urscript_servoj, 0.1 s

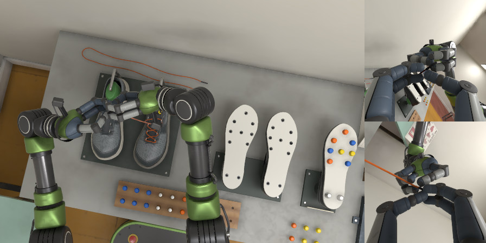R joints -17 42 78 47 -89 -100, 621 169 432, -33 94 -11, -59 -12 80, 0, tips 0 -4 129, 12 5 131, -12 2 131. L joints 18 18 86 127 -99 57, 618 160 413, 49 -86 10, -65 -29 70, 0, tips 0 6 126, 12 -10 131, -12 -10 131. Torso joints 674. Base. Camera 489 -66 1452, 13 4 -99, 19 -98 -1
servoj([-0.2924, 0.7255, 1.3541, 0.8130, -1.5517, -1.7416]) # right
rq_move(255) # right
set_thumb([0.000, -0.004, 0.129]) # right
set_index([0.012, 0.005, 0.131]) # right
set_middle([-0.012, 0.002, 0.131]) # right
servoj([0.3118, 0.3198, 1.5078, 2.2090, -1.7303, 0.9978]) # left
rq_move(255) # left
set_thumb([0.000, 0.006, 0.126]) # left
set_index([0.012, -0.010, 0.131]) # left
set_middle([-0.012, -0.010, 0.131]) # left
set_torso([0.674])
set_base([0.000, 0.000, 0.0000])

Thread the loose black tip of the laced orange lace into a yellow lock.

servoj([-0.2958, 0.7228, 1.3528, 0.8122, -1.5457, -1.7415]) # right
set_thumb([0.000, 0.000, 0.127]) # right
set_index([0.012, 0.000, 0.129]) # right
set_middle([-0.012, -0.001, 0.129]) # right
servoj([0.3083, 0.3171, 1.5170, 2.2066, -1.7238, 1.0005]) # left
rq_move(236) # left
set_thumb([0.000, 0.017, 0.132]) # left
set_base([0.000, 0.000, 0.0001])
